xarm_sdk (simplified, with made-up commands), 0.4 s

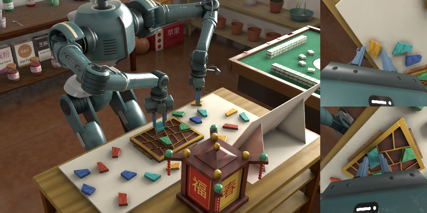R 375 -37 54, 0 0 -100, 56 83 0, 30. L 359 246 44, 0 0 -100, 65 -76 0, 45. Base. Camera 1298 -1035 991, -57 62 -53, 74 67 -1
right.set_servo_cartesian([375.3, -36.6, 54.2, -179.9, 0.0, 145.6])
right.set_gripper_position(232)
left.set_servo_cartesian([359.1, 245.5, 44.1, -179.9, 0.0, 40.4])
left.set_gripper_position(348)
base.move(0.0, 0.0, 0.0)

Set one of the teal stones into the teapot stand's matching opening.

right.set_servo_cartesian([375.9, -37.4, 41.7, -180.0, 0.0, 145.9])
right.set_gripper_position(348)
left.set_servo_cartesian([359.4, 245.5, 30.7, -179.9, 0.0, 40.4])
left.set_gripper_position(225)
base.move(0.0, -0.3, 0.0)
